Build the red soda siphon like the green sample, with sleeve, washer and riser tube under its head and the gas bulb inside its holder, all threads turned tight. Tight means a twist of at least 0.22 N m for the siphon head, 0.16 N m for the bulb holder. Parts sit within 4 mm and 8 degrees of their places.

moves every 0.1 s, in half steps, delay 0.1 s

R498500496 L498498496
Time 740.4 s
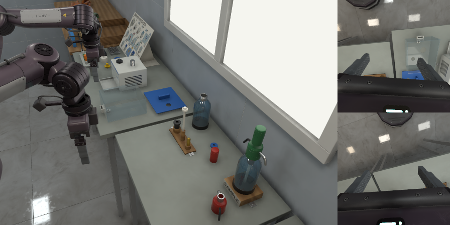C538 R448639382500600500477500597110e401573320 L427650504500600500478500597110e356583476

R498496496 L498494496
R497488498e504490505 L497486498e507490500
R497476498e504476505 L497476498e506478502
R497466498e505466504 L497464498e506466502
R498456496e502460507 L498456496e508460496
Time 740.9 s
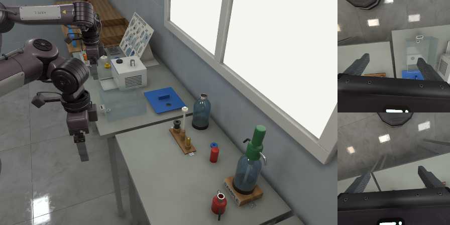C538 R448634383500600500477500597110e401569320 L427645504500600500477500597110e356578476

R500448497e497456510 L500446497e510456493
R500448497e497456510 L500448497e510456493
R497454498e500458507 L497452498e508458496
R497458498e501460506 L497456498e507460498
R497458498e502460507 L498456496e507460498
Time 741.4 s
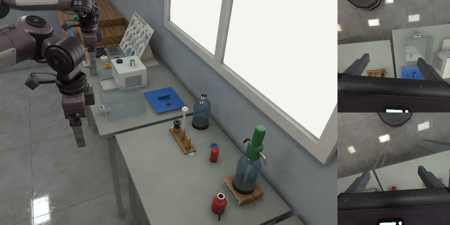C538 R448621383500600500477500597110e400556321 L427631504500600500478500597110e357566475

R498460496e505462504 L498460496e507462500
R498460496e505462504 L498460496e507462500
R498458496e504460505 L497458498e508460499
R497458498e502460507 L497456498e507460498
R497458498e502460507 L497458498e508460499
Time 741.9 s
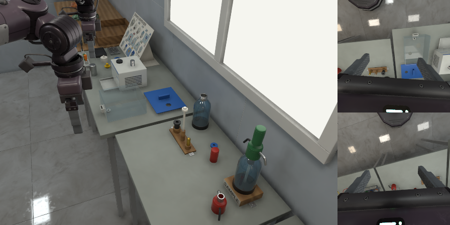C538 R448610382500600500477500597110e400545321 L427620504500600500478500597110e357554475

R497460498e504460505 L498458496e507462500
R498458496e504460505 L498458496e507460500
R498460496e505460504 L498458496e507460500
R498458496e504460505 L498456496e508460499
R498460496e504462505 L497458498e507460500
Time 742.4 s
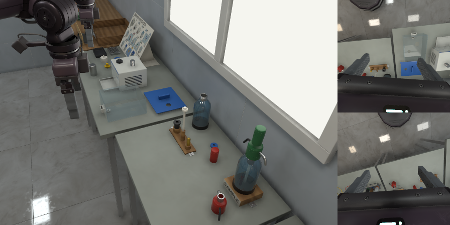C538 R448598382500600500477500597110e400534321 L427609504500600500478500597110e357543475

R497464498e506462502 L497464498e506462502
R497472498e511466498 L497472498e505466506
R498484496e509480502 L498482496e506480505
hold
hold
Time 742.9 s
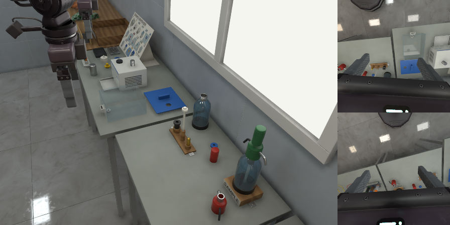C538 R448593382500600500477500597110e401527320 L427603504500600500478500597110e356536476

hold
R497496498
hold
hold
L496498499500502500500
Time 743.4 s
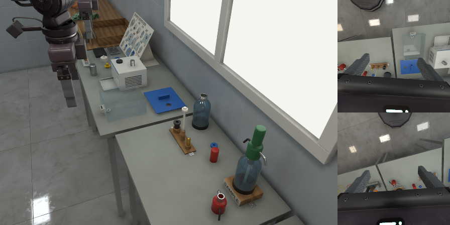C538 R448592383500600500477500597110e401527320 L427603504500600500478500597110e356536476

L492502504498504499500
L487504508498508499500
L482508511497510498500
L478512513495514496500
L474514518495518496500
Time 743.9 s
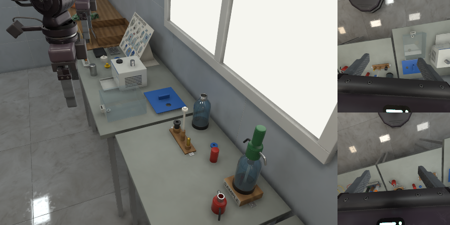C538 R448592383500600500477500597110e401527320 L424605507501600497486503599110e352537478

L470518520495522496500e484518525
L468526519494526495500e477524530
L466532519490530493500e474528531
L462538517490534493500e471532531
L462546514489538492500e470536533
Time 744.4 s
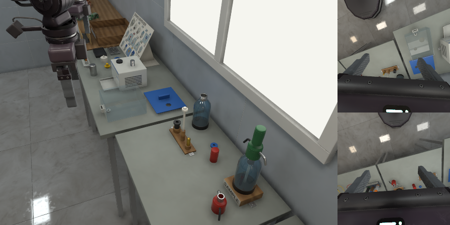C538 R448592383500600500477500597110e401527320 L415614513505599488513511599110e344544486

L464552508488542489500e467540533
R498500496 L466558499488546486500e466548535
L469564491488550483500e467554533
L474570485487554480500e470558533
L481574476487558478500e474562531
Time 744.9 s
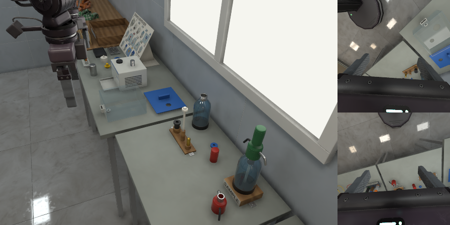C538 R448592383500600500477500597110e401527320 L407631513511596473556517581110e333558496

L490580467488562473500e475568529
L499582459491566468500e481572526
L509584452495568461500e484570521
L521586446499572454500e490570517
L534586438504574448500e496570515
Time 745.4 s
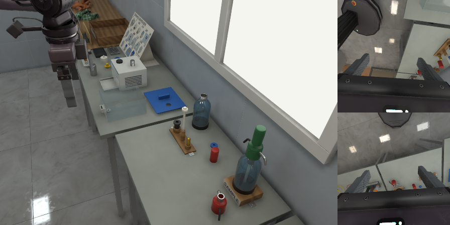C538 R448592383500600500477500597110e401527320 L409654502519588457595494529110e327577502

L546584432511574443500e502568511
L557578428514570438500e503560510
L563566423517566435500e507554508
L565552417519562434500
L564540408521558433500
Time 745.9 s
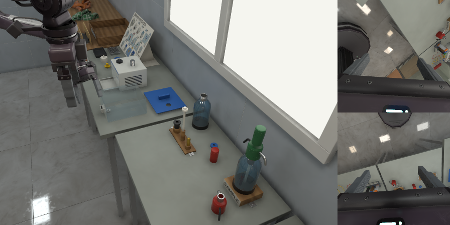C538 R448592383500600500477500597110e401527320 L425675482537579450574443464110e329593504

L561530403521552436500
L559518402521546436500e520540503
L555506404522542434500e522528501
L552494404524538435500e524524501
L542490409523532440500e527522500
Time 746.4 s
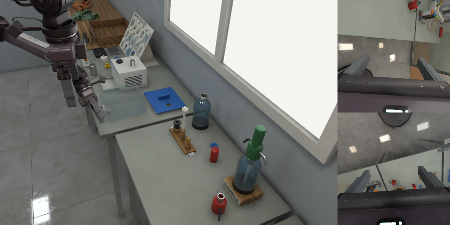C538 R448592383500600500477500597110e401527320 L442679456556561444509429430110e334602504

L534484418523526442500e527516500
L525480426523520447500e526516499
L519478434522516451500e526512499
L515476441519514454500e526510499
L511472446520510457500e523508500
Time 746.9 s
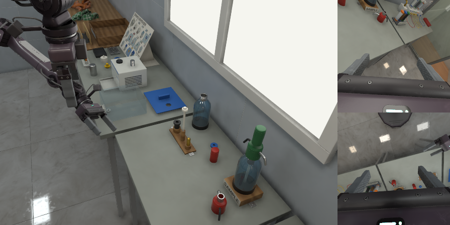C538 R448592383500600500477500597110e401527320 L449674437571542443464452420110e341605504

L508474453519508462500e523506500
L505474461519506464500e527504498
L501476468519502469500e524502498
L498478473515500474500e518502499
L497480478514500478500e520502497
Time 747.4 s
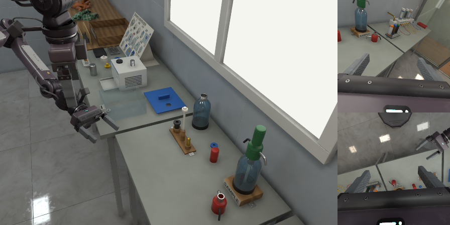C538 R448592383500600500477500597110e401527320 L451668427579528446450481416110e346606504

L496484482513500480500e518500499
L498484486510500483500e516500499
L498488489510500487500e511502498
L496490492507500490500e508500499
L495492494506498492500e507498500
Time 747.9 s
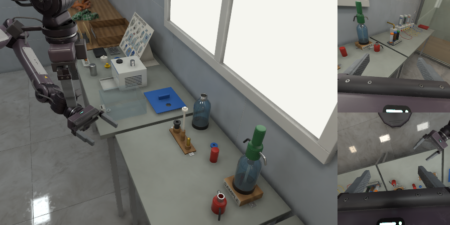C538 R448592383500600500477500597110e401527320 L451664424583522449448497415110e349606504

L496494495e508500499
L498496496501500498500
hold
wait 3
L498498496
L496498495
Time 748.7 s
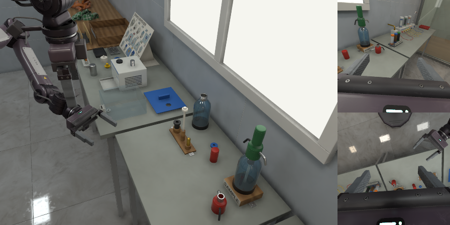C538 R448592383500600500477500597110e401527320 L450664424584521450449499414110e350606504

hold
hold
hold
B502500502
B506499505
B511498511
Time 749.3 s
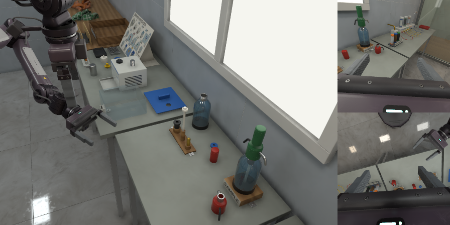C538 R448592383500600500477500597110e402527321 L450663424584521450449499414110e350606504

B517496517
B523495522
B528495527
B532495532
B536494536
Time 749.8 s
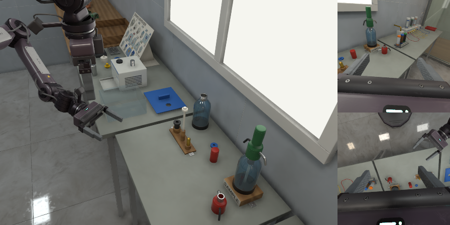C538 R460592392500600500469500595110e420527328 L458664433588521457456499410110e352606506

B541493540
B544492543
B547492546
B549492548
B551492550
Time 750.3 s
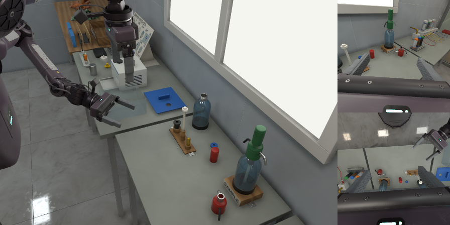C538 R478592414500600500454500589110e451527345 L470664454594521472471499404110e354606509

B552492551
B553492552
B553491552
B552491551
B551492550
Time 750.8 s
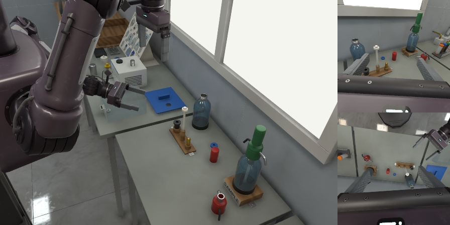C538 R496592445500600500438500578110e483527371 L480664483597521491491499400110e355606512

B549492549
B547492546
B544493543
B540494540
B536494536
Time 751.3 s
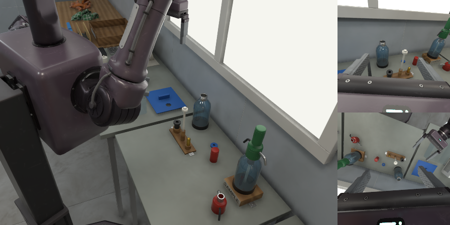C538 R507592475500600500425500566110e506527399 L485664509597521508508499400110e356606516

B532494531
B527495526
B522496522
B517497517
B511497511
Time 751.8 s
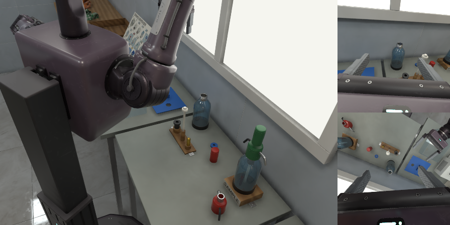C538 R511592493500600500418500558110e517527416 L485664525596521518519499402110e356606518

B505498505
hold
hold
hold
hold
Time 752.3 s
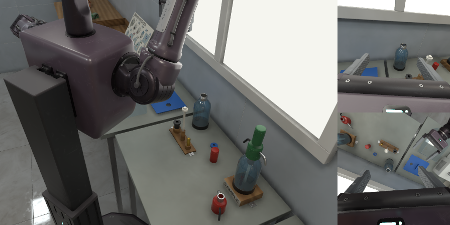C538 R511592495500600500418500557110e518527417 L484663526596521520520499402110e356606518

hold
hold
hold
hold
hold
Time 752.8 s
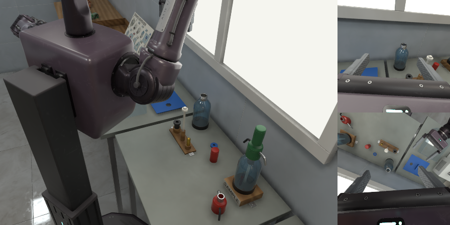C538 R511592495500600500418500557110e518527417 L485664527596521519520499402110e356606518

R501500496 L501500496
R500508500 L503508490
R499520502500498500493 L503518482
R499538504 L506532472
R498556509500496500485 L511544463
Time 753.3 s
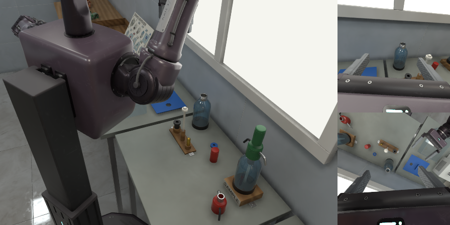C538 R511595496500600500417501556110e521529419 L485667525596521520520499402110e359609520

R496576512500494500500 L518558453
R495590516502494501477e535534534 L525570454
R494596518502494501500e531536539 L532578461
R494598518500494500492e531544546 L537580471
R493598520500492500500e530550550 L544576481
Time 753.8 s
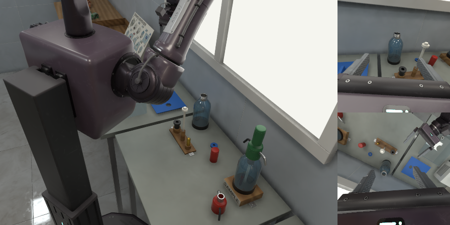C538 R509619501500600499414500551080e530538429 L492685514596521519520499402110e374624522

R493598520502492501492e530560553 L549572492502500501500
R494596518503494500500e524560551 L544558501
R495596516503494500492e518560549 L538546506
R492596517502492501500e517568550 L526530505
R494598518500492500493e513574550 L516518502
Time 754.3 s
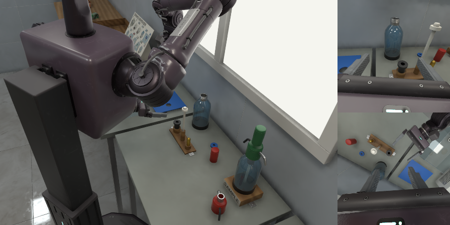C538 R507646507500600500411500546063e537554442 L504702514596521520520500402110e388635520

R495598516500494500500e511580546 L507508500
R499598514501494498500e509578537
R506598509503494500500e504570531
R510598503502492501500e510578523
R517596498502492501500
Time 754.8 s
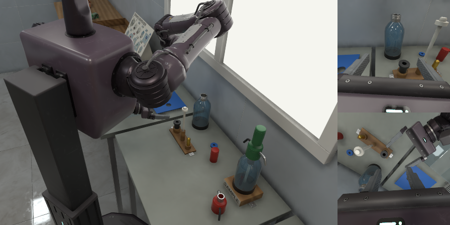C538 R507674512500600500408500540056e539575451 L505703515596521520520500402110e389636520

R522598491500494500500e509574512
R527594488501494498500e513572502
R529590485503494500500e511560498
R530576483502494501500e510546497
R526560482500496500500e504536498
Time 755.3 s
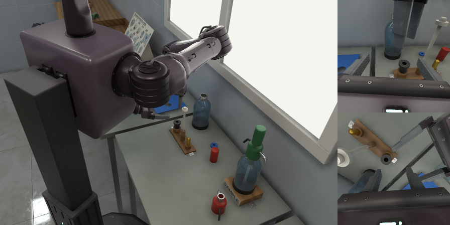C538 R514700510500600500406500534056e542592452 L505703515596521520520500402110e389636520

R519542484501496498500
R513524490
R506508495
hold
hold
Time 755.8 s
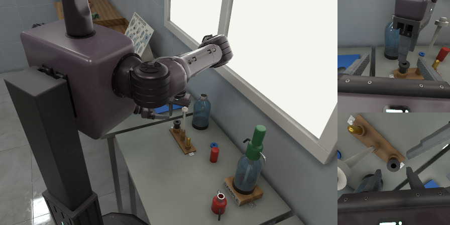C538 R518708507500600500405500531056e543596451 L505703515596521520520500402110e389636520

hold
hold
hold
R498496496
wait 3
R502510497
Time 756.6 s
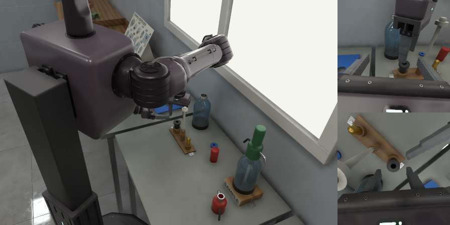C538 R518708507500600500405500532056e543595451 L505703515596521520520500402110e389636520

R502522497
R500534497
R500538500e492546504
R501534498
R501524496
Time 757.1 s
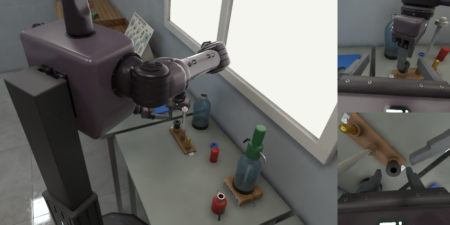C538 R518717507500600500405500532056e542603452 L505703515596521520520500402110e389636520

R500510497500500500500
R500502497
hold
R500498497500500500469
hold
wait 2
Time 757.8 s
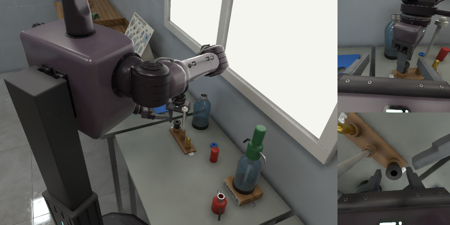C538 R518718507500600500405500532056e541604452 L505703515596521520520500402110e389636520

hold
hold
hold
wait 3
R500484497
R500466497
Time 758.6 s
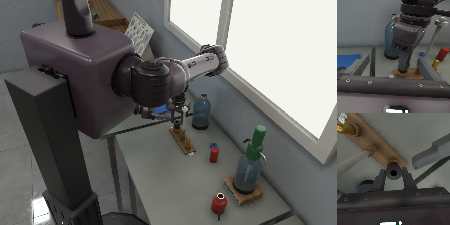C538 R518718507500600500405500532037e542604452 L505703515596521520520500402110e389636520

R501442498502506501500
R504422498500512500500e516458489
R510404500500518500500e514448488 Le503500500
R515396504499524502500e516446485
R524394508499528502500e511450486
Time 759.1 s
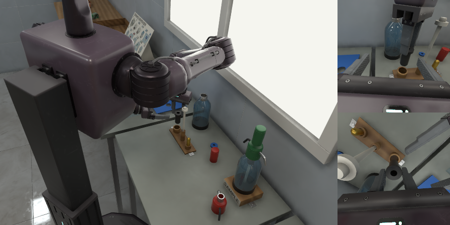C538 R520698508500600501409500541037e547591447 L505703515596521520520500402110e389636520

R532398514498528499500e506454489
R544404518498526499500e500458493
R554412525500526500500e495460496
R569428532500528500500
R578446536500526500500
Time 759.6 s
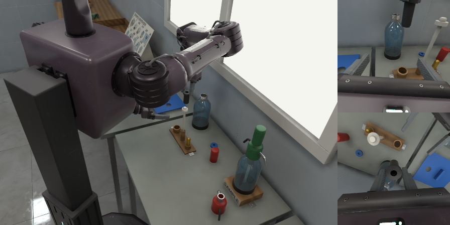C538 R531672514500600500423500564037e548580445 L505703515596521520520500402110e389636520

R577474538500524500500
R570498533500520500500
R550508523500514500500
R530506513501508498500
R513504502501504498500
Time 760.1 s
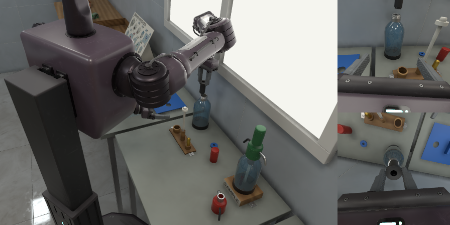C538 R549668523499600499436500577037e542582451 L505704515596521520520500402110e389636520

hold
hold
hold
hold
hold
R499500494
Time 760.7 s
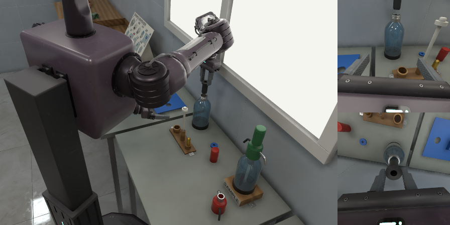C538 R550669524499600500437500578037e542583451 L505703515596521520520500402110e389636520

hold
hold
hold
R498502496
R498506496
R498510496
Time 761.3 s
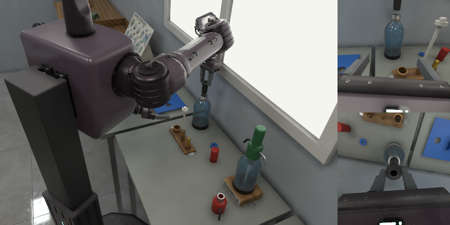C538 R550670524499600500437500578037e542583451 L505703515596521520520500402110e389636520

R500510497498500499500
R500510497
R498510496
R498510496
R498510496
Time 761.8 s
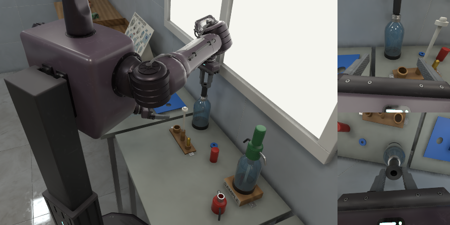C538 R550673524500600499437501578037e541585452 L505703515596521520520500402110e389636520

R498510496
R499508494
R501504496
hold
hold
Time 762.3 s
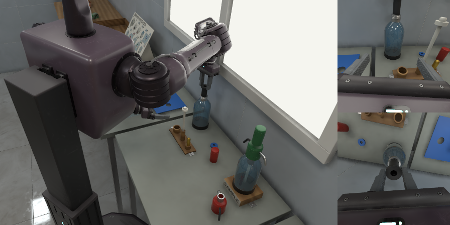C538 R550675524500600499437501577037e541586453 L505703515596521520520500402110e389636520

R498512496
R498524496
R499538494
R501544496
R498538496
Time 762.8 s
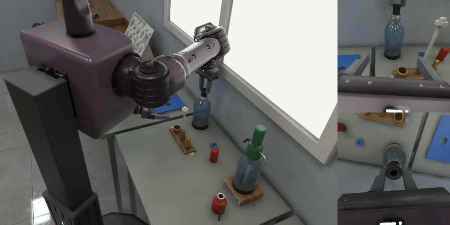C538 R550683524500600499437501577037e540591454 L505703515596521520520500402110e389636520

R498522496502500501512
R498510496
hold
hold
hold
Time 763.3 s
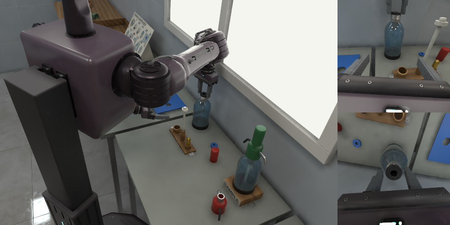C538 R550686524499600499437500577049e540593454 L505703515596521520520500402110e389636520

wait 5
R499496494
hold
hold
hold
R499484494e492488504
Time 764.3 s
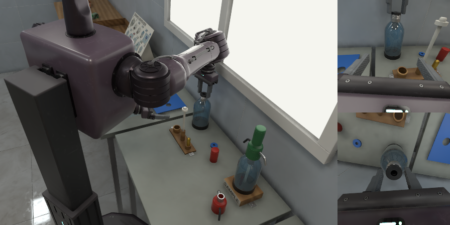C538 R550686524499600499437500577049e540593454 L505703515596521520520500402110e389636520

R496466492500500500503
R486456475
R475460451500502500500
R471480428
R475514414500502500500e551500439
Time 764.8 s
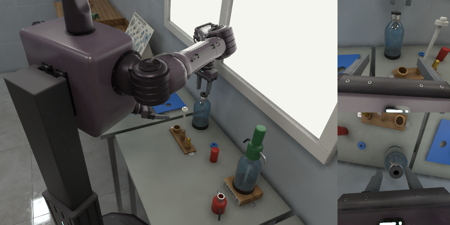C538 R546677517500600500437500578052e550586444 L505703515596521520520500402110e389636519

R494550418e541514446
R515572431500502500504
R531584443
R536588449
R539588452
